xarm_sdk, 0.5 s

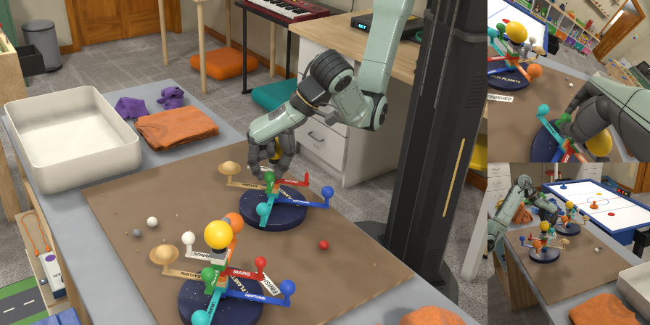R 490 349 925, 0 0 -100, 99 -12 0, 8, tips 19 37 148, 21 74 149, 8 54 76, -13 52 67. Base. Camera 691 1274 1543, -13 -84 -53, -99 16 0
arm.set_servo_cartesian([490.4, 348.6, 925.4, 179.9, 0.0, 83.2])
arm.set_gripper_position(56)
arm.move_thumb(19.0, 37.5, 147.7)
arm.move_index(20.9, 74.5, 149.3)
arm.move_middle(8.4, 53.8, 75.9)
arm.move_ring(-13.5, 51.6, 67.3)
base.move(0.0, 0.0, 0.0)

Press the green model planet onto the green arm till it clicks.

arm.set_servo_cartesian([490.5, 348.8, 929.7, 179.9, 0.0, 83.2])
arm.set_gripper_position(62)
arm.move_thumb(19.0, 36.0, 147.9)
arm.move_index(20.9, 75.2, 149.3)
arm.move_middle(8.4, 54.0, 76.2)
arm.move_ring(-13.5, 51.8, 68.0)
base.move(0.1, 0.0, 0.0)
